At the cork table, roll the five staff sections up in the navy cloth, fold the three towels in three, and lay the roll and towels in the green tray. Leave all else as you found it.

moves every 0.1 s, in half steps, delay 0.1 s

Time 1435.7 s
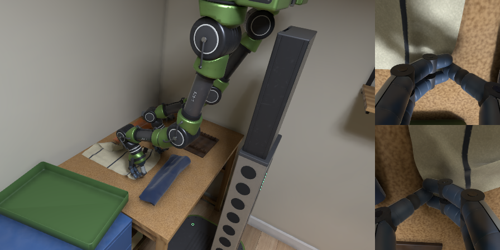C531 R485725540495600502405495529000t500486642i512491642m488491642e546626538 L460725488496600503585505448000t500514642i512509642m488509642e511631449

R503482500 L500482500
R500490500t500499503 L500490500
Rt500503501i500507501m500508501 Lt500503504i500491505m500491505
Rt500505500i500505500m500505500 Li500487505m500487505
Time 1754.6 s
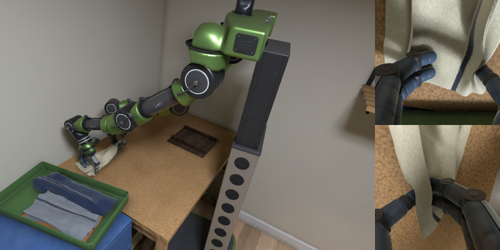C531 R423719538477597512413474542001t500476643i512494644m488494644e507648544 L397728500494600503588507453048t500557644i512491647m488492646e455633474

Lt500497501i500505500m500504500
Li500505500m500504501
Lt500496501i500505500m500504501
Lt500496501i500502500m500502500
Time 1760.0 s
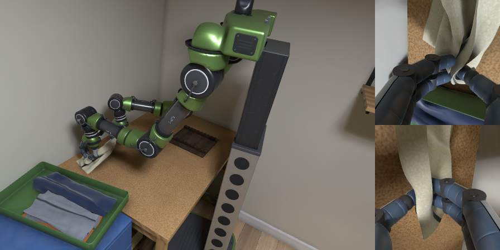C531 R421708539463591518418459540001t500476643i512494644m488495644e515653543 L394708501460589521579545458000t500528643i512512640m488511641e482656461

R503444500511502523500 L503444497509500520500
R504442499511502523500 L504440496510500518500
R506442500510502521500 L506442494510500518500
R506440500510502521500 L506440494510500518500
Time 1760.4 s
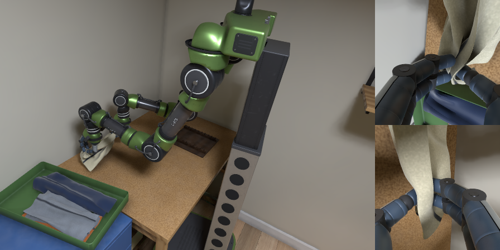C531 R421700540453585523424448538001t500476643i512494644m488495644e519655542 L394700501451584525574555461000t500528643i512512640m488511641e486658459

R506442497510500521500 L507442493510500518500
R506440497511502523500 L507440493510500518500
R506442497511502523500 L507442493509500517500
R507440499510502521500 L508440494509500517500
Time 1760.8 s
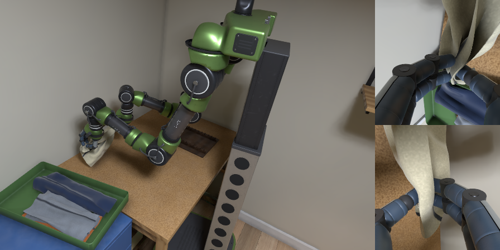C531 R422690539443577528431436535001t500476643i512494644m488495644e524658542 L395690500443576530567565464000t500527643i512512640m488511641e491660456

R508442497510502518500 L508442494509500517500t500489497
R511442497510502518500 L511442494510502518500
R510442496510502518500 L513442493510502518500
R513444496510500518500 L516442493509500517500
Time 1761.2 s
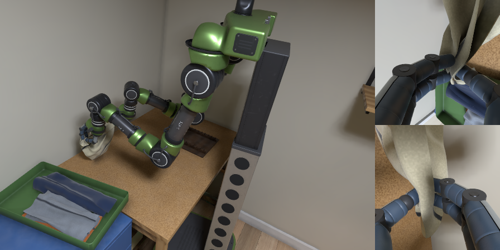C531 R422679539435568534440427531001t500476643i512494644m488495644e528659541 L396680499435568534560573468000t500527643i512512640m488511641e495661454

R513444496509502517500 L516442493509500517500
R514448494509502514500 L514448494507500516500
R513452496507502513500 L513454493507500516500
R510464496506500511500 L510464496506500511500
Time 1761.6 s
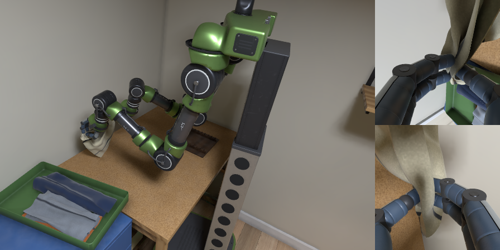C531 R424670538429559538447420528001t500476643i512494644m488495644e530660540 L398670498429560538553580472000t500527643i512512641m488511641e499662453

R507476499 L508476497504500507500
R504488499503500506500 L504486499
L503492500
R503498500
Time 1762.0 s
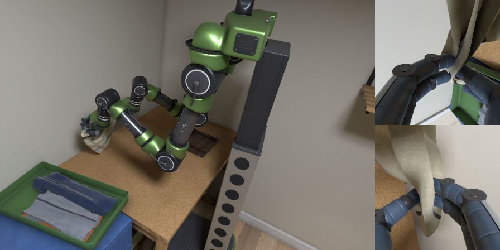C531 R425665538426555539452416526001t500476643i512494644m488495644e532660539 L399665497426555539548584474000t500527643i512512641m488511641e501663452

hold
L503498500
hold
hold
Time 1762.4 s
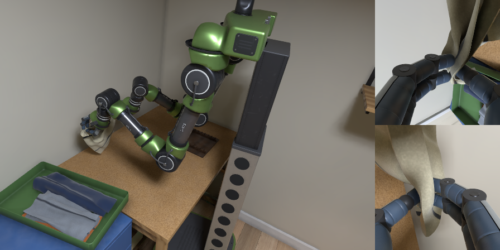C531 R425665538426554539452416525001t500476643i512494644m488495644e532660539 L399665497426555539548584474000t500527643i512512641m488511641e501663452

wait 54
B497500500
B487501500
B471501500
B457502500
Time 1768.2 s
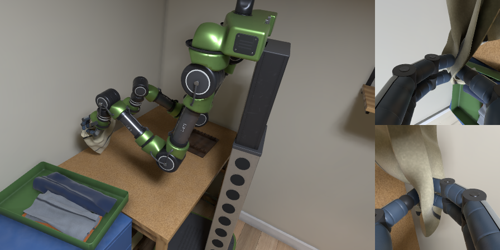C531 R426665537426554539452416526001t500476643i512494644m488495644e534660539 L400665497426555539549583474000t500527643i512512641m488511641e502663451

B451502500
B453502501
B463502501
B480501500
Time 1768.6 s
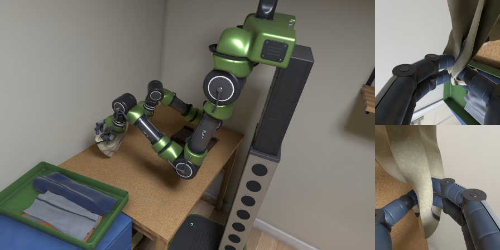C531 R446664528425554539453416525001t500476643i512494644m488495644e552660531 L420664488426554540548584474000t500527643i512512641m488511641e520663443

B495500502
B502500510
B503500520
R506496497500500500500 B502499530
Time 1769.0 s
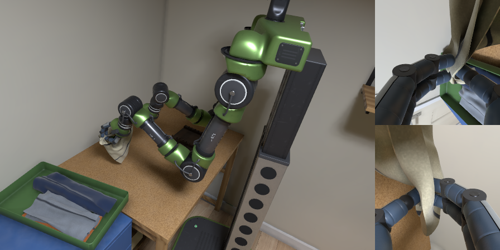C531 R447665525425554538451416525001t500476643i512494644m488495644e554660528 L421665484426555538549583475000t500527643i512512641m488511641e525663439

B500499539
B500500548
B501500556
B501499564
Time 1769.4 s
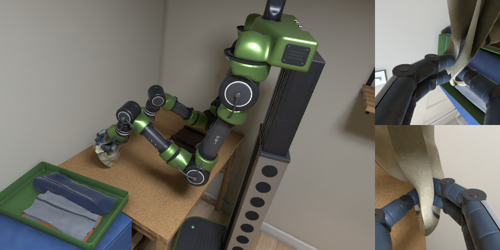C531 R444664507421554528449416518001t500476643i512494644m488495644e547660524 L423664464421555528551584481000t500527643i512512641m488511641e531663432

B502499570
B502499575
B502499578
B502499581
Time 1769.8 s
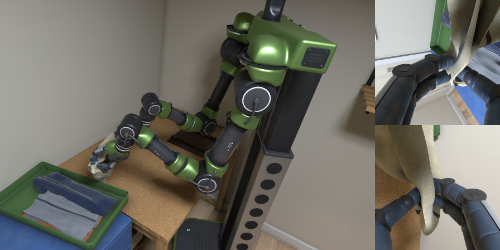C531 R438665478417554511446416507001t500477643i512494644m488495644e537660516 L428665431417555511555583493000t500527643i512512641m488511641e541663423

B502499582
B502499582
B502499580
B502498578
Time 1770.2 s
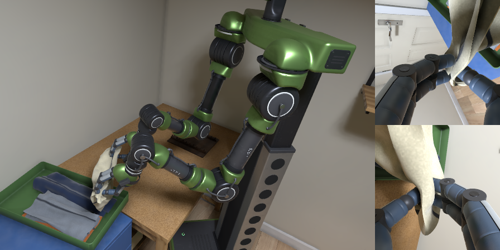C531 R442665444417554491446416494001t500477643i512494644m488495644e528660505 L443665396417555491555584506000t500527643i512512641m488511641e555663415

B502499574
B502499569
B501499563
B501499556
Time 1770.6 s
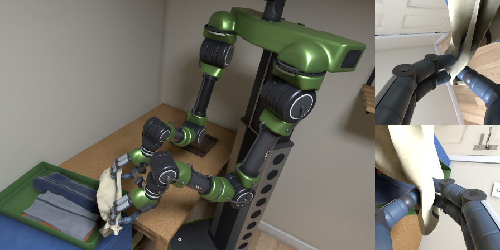C531 R450665419420554475448416484001t500477643i512494644m488495644e524660496 L461665372420555475552584516000t500527643i512512641m488511641e564663412

R501498504 B501500547
B501500538
B501499529
B501499519
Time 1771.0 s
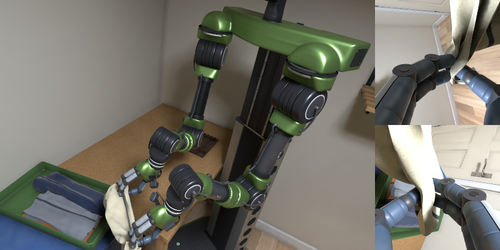C531 R461665400425554463451416476001t500476643i512494644m488495644e521660487 L478665355425555463549584524000t500527643i512512641m488511641e575663411

B500500509
hold
hold
hold
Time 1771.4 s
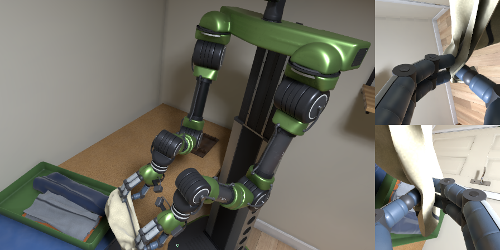C531 R462665397426554461452416475001t500476643i512494644m488495644e521660486 L481665352426555461549584525000t500527643i512512641m488511641e576663411

hold
hold
R500500503 L500500503
R501512501e499512499 L501510501e499512499
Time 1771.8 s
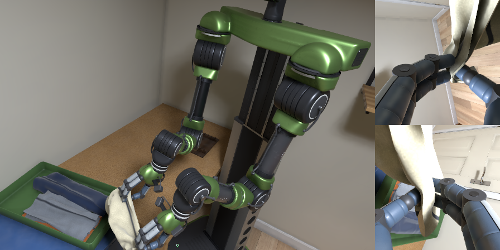C531 R462665397426554461452416475001t500476643i512494644m488495644e521660486 L481665352426555461549584525000t500527643i512512641m488511641e576663411

R503528503e499530499 L501528501e499530499
R503548503e500546500 L501548501e500546500
R500556503e500552503 L501558501e501552501
R500558503e500552503 L500558503e501552501
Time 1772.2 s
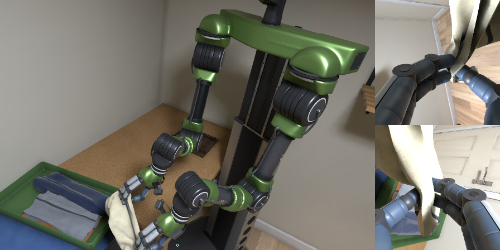C531 R463669397426554461452416475001t500476643i512494644m488495644e521664486 L481669352426555461549584525000t500527643i512512641m488511641e576667411

R500548503e499550499 L501548504e499550499
R501530501e497540494 L501530504e494542497
R501512501
hold
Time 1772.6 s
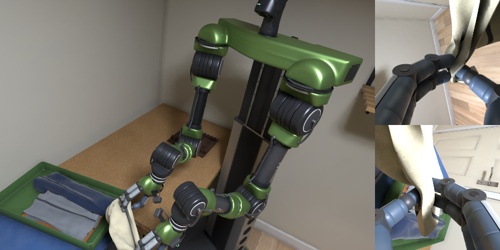C531 R462678397426554461452416475001t500476643i512494644m488495644e521674486 L481678353426555461549584525000t500527643i512512641m488511641e576676411

hold
hold
L501500501
hold
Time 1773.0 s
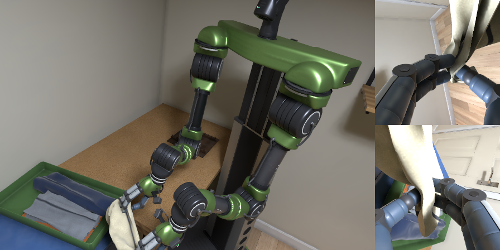C531 R462678397426554461452416475001t500476643i512494644m488495644e521674486 L481678353426555461549584525000t500527643i512512641m488511641e576676411

hold
hold
hold
hold
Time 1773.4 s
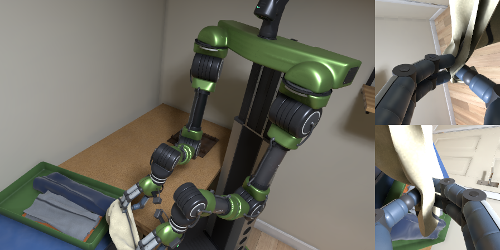C531 R462678397426554461452416475001t500476643i512494644m488495644e521674486 L481678352426555461549584525000t500527643i512512641m488511641e576676411

hold
R500498503
R496498504 L497498506
R487498507501498499500 L493496510501498499500
R473496510501494499500 L485496516501494499500
